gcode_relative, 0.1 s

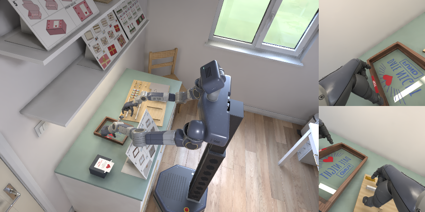R 635 -208 63, 4 26 -96, 100 -2 4, 39, tips 15 9 125, 15 82 126, 6 43 73, -10 40 65, -21 39 59. L 692 43 64, 1 -14 -99, -100 8 -2, 64, tips 15 7 125, 15 -101 125, 6 -44 74, -9 -40 66, -21 -40 60. Base. Camera 161 946 1422, 12 -70 -70, -96 -26 9

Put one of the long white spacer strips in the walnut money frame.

T1 G91 G1 X-3.1 Y-7.3 Z0.1 A-0.8 B-0.3 C0.4 S38.1
T1 M100 (thumb) -0.2 1.2 0.0
T2 G91 G1 X0.0 Y0.0 Z0.0 A0.0 B0.0 C0.0 S63.5
